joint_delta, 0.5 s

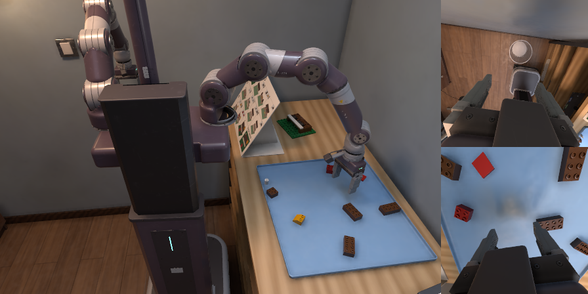R joints 106 51 28 68 1 33 -37, -62 -634 70, 1 1 -100, -93 -36 -1, 78. L joints 5 31 19 92 0 37 -5, 477 225 197, 0 0 -100, 0 -100 0, 94. Torso joints 803. Base. Camera -866 -194 886, 79 0 -62, -3 -100 -4

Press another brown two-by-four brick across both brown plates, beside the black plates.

R587599442392492564420500 L500500500500499500501500 B500500500
